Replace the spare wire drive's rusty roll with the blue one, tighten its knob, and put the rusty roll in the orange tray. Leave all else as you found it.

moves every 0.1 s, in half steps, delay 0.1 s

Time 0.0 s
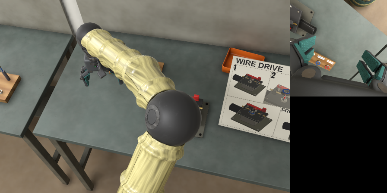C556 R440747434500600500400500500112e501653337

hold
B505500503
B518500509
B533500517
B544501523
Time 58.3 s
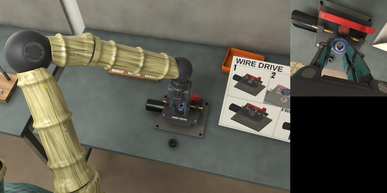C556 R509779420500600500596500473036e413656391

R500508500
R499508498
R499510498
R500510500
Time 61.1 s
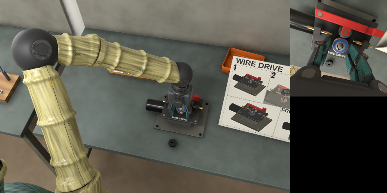C556 R509785421500600500596501474050e416656393

R497472493498462501500
R495478489498448501500
R495482485500440500500
R489486476500434500500
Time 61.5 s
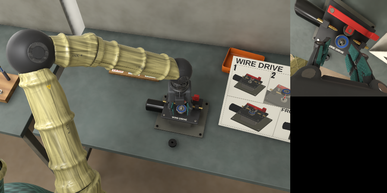C556 R508779419500600500600500500050e417651386

R486490469501430502500
R487494466501424502500
R487498462498420501500
R485500463498418501500
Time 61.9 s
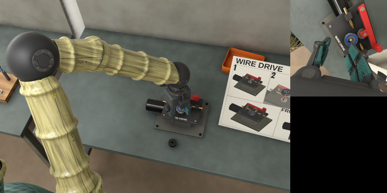C556 R506777413500600500585500552050e426640372

R484504464500416500500
R485508463500416500500
R485512463498416501500
R485516467498416501500
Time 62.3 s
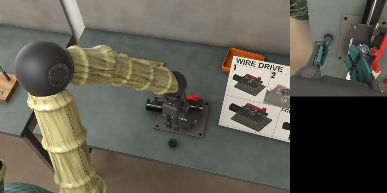C556 R503778405500600500537500593050e438632357

R487520471500418500500
R488526474500420500500
R490528478500424500500
R493530485498430501500
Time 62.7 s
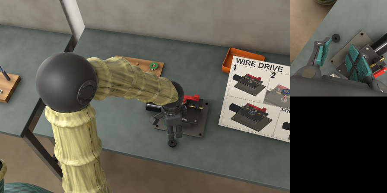C556 R500783398500600500475500597050e453629345

R496528491498434501500e550506495
R497528493500440500500e538508502
R496524495500448500500
R497522499500464500500
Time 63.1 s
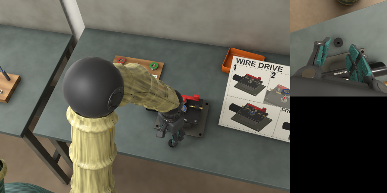C556 R499790396500600500430500572050e465630343

R500522500500478500500
R500516500500490500500
hold
hold
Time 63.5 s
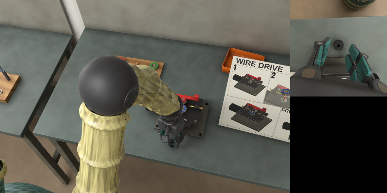C556 R499794396500600500417500556050e471632345

hold
hold
R499518498
R498534496
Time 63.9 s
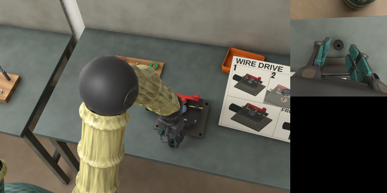C556 R499794396500600500418500557050e471632345

R499534498
R500524500
R499510498
R499502498
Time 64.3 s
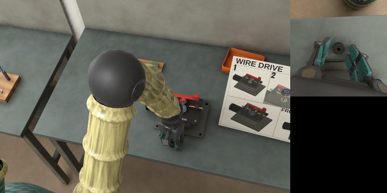C556 R499801395500600500418500557050e474635351

hold
hold
R500500500500500500460
R497500499500500500460
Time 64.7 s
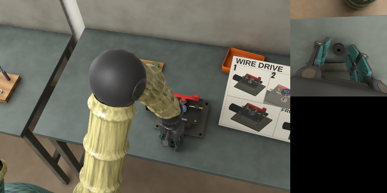C556 R499801395500600500418500557050e474635351

R497498499500500500460
R500498500500500500471
hold
hold
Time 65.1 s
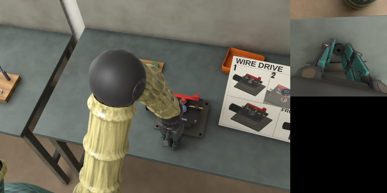C556 R499801395500600500418500557029e474635351

R498486501
R497460499
R499442498500490500500e467476451
R500444500500470500500e449478466
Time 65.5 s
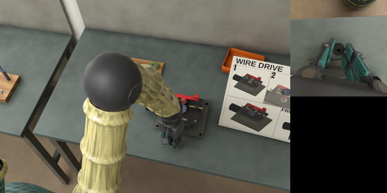C556 R499796395500600500417500556029e472633347

R501450506499454498500e434482486
R502454510499442498500e430486496
R504454514498432501500e440490499
R506456519498426501500e453494497
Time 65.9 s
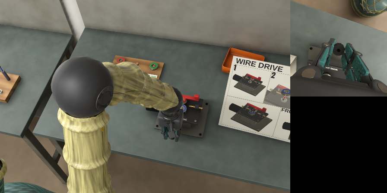C556 R499784396500600500402500521029e459628342

R510460526500420500500e469496499
R512466532500414500500e487498499
R514472535500410500500e503502503
R514478540500408500500e519504503
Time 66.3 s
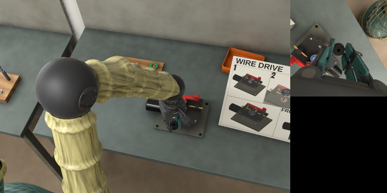C556 R502776402500600500408500460029e452628342

R515484544500408500500e532504503
R516490545500406500500e544508504
R516494545500408500500e550510504
R515496544500410500500e553510505
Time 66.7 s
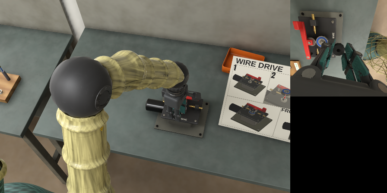C556 R505773412500600500457500410029e459629343

R514498540500414500500e554510504
R512500536500418500500e552512503
R511504530500426500500e547512501
R509508525502432499500e547512501
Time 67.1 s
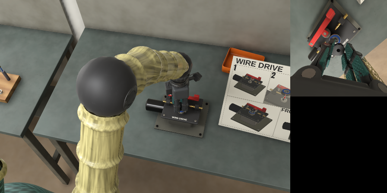C556 R508773421500600499520499402029e470631344

R505510515502442499500e539510500
R503512507500454500500e530510499
R500510504500468500500e520508500
R498504501e509504500
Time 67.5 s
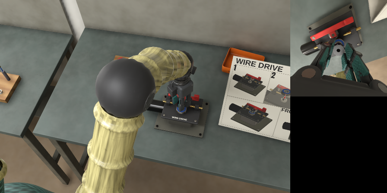C556 R510776424500600500557500418029e479634344

R499500498e502500499
hold
hold
R500502500500492500500e503500501
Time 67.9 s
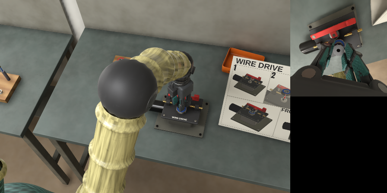C556 R510776424500600500560500420029e480634344

R499506498500480500500e507502501
R499508498500480500500
R499508498500490500500e504504505
R498508501e499502507
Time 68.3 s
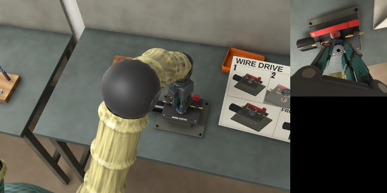C556 R510777424500600500569500427029e481635344

R497508499e501502508
R499508498e503502507
R497508499e502504505
R500500500
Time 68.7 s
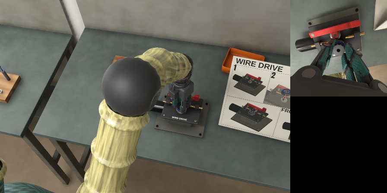C556 R510778424501600500569500428029e482635345

R497498499
hold
hold
hold
hold
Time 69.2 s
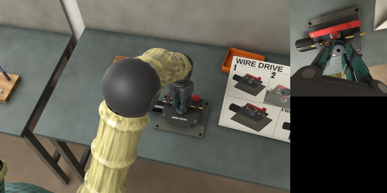C556 R510778424500600500569500428029e481635345

R497500499500506500500
R497500497499542503500
R497500497499582503500e437490540
R497500497500600500500
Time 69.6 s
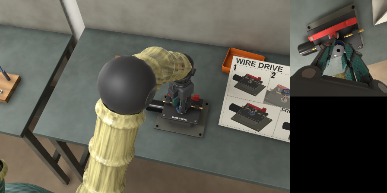C556 R510778424499600500552500414029e479635347

R497500497499602498500
R497500497499602498500e408504555
R497500497497602499500
R497500497497602499500e407514562
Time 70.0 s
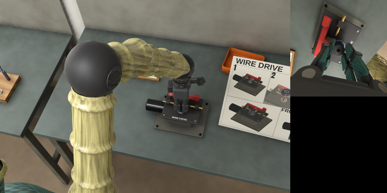C556 R510778424499600501478500403029e462634357

R497500497497602499500
R497500497497602499500e408526563
R497502497497602499500
R497502497497604499500e412540564
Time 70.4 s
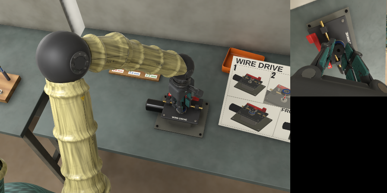C556 R510778424499600501416500446029e444637369

R497502497497604499500
R497502497497602499500e418550566
R497502497497602499500
R497502497497602499500e427558562
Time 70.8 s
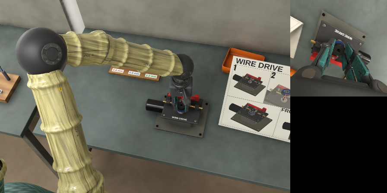C556 R510778424500600501402499520029e426645381

R497502497498602501500
R497502497497602499500e438564557
R498504496497602499500
R496504495497604499500e448566550
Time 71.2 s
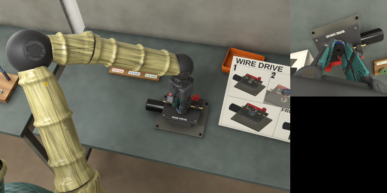C556 R510778424500600501443499582029e413657393

R498504495497604499500e450568549
R498504495497602499500
R498504495497602499500e463564541
R498504495498602501500
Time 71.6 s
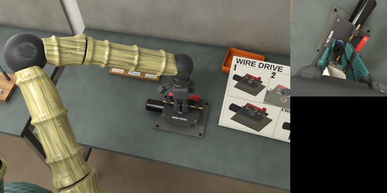C556 R510778424500600501517499599029e403669402

R497504493497602499500e470562536
R497504493496598500500e472562535
R495504494496592500500e482544523
R497504493498590501500e497514508
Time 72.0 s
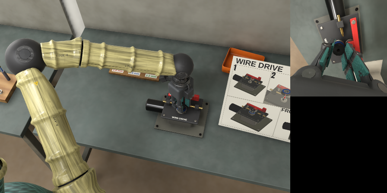C556 R510778424500600501579499561029e397682409

R497504493498590501500e503500501
R495504494498572501500e506488493
R495504494498538501500e506488493
hold
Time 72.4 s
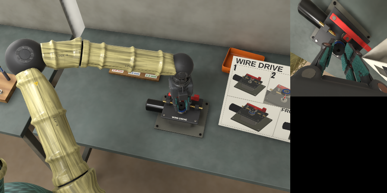C556 R510778424500600501600500509029e397682409

hold
R499498498500500500500
hold
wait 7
R500498500500500500512
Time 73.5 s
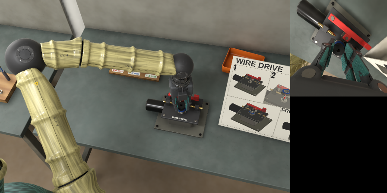C556 R510778424500600501600500507029e397681409

hold
hold
hold
R497502497498478501500
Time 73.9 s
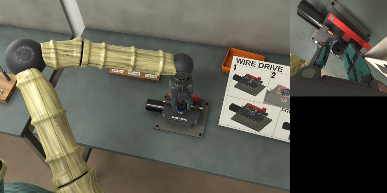C556 R510778424500600501600500507041e397681409

R495504494498436501500e514470483
R498504495501408502500e523454474
R499500498501400502500
R498498501500400500500
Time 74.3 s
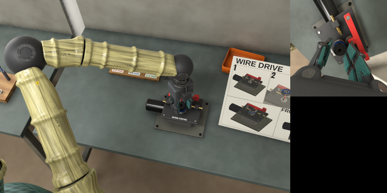C556 R509779423499600500584500555041e400676406

R498498501500400500500e534444463
R499498498500398500500
R500500500500398500500e545444458
R500498500501400502500
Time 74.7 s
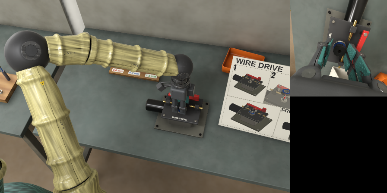C556 R509779423500600500521500598041e408663397

R500498500501400502500e554446454
R500498500500400500500
R498500501500400500500
R498498501500400500500e568452445
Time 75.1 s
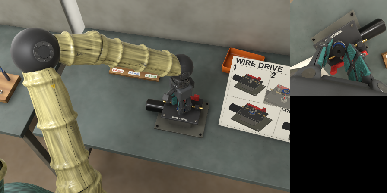C556 R509779424500600500447500585041e420651387

R500498500500400500500
R500498500500400500500e573460447
R500500500501400502500
R499500498501400502500e580470444
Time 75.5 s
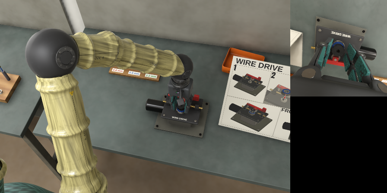C556 R509779424500600500403500524041e435641375

R499500498500400500500
R498498501500400500500
R498498501500400500500
R500500500501400502500e581490450
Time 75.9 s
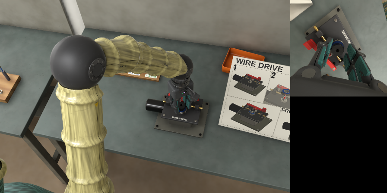C556 R509779424500600500414500449041e453635363

R499500498501400502500
R500498500500400500500
R500498500500400500500
R500500500500400500500
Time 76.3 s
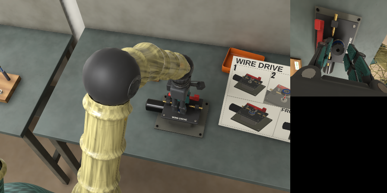C556 R509779423500600500474500403041e472634352

R500500500500400500500e561510466
R498500501500400500500e525506487
R496500500500400500500e505502498
R497500499500424500500e500500500
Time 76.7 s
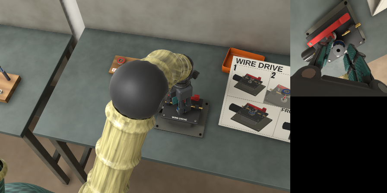C556 R509779424500600500549500413041e485636344

R500500500500464500500
R500500500
hold
hold
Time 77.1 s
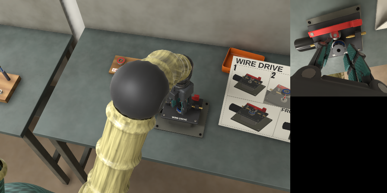C556 R509780424500600500569500428041e485636344

hold
R500498500500500500460
hold
hold
